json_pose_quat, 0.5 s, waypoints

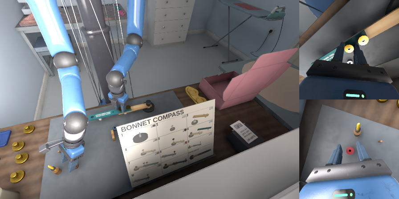R 544 -384 71, 15 -47 -87, -95 -31 0, 45. L 380 -75 66, 0 0 -100, 84 54 -1, 32. Base. Camera 855 -206 689, -54 38 -75, 53 85 4
{"right": {"position": [0.544, -0.384, 0.071], "rotation": [0.151, 0.781, -0.569, 0.208], "gripper": 0.045}, "left": {"position": [0.380, -0.075, 0.066], "rotation": [0.000, -0.479, -0.878, 0.003], "gripper": 0.032}, "base": [0.000, 0.000, 0.000]}

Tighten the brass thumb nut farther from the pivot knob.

{"left": {"rotation": [0.001, -0.395, -0.918, 0.003], "gripper": 0.000}}
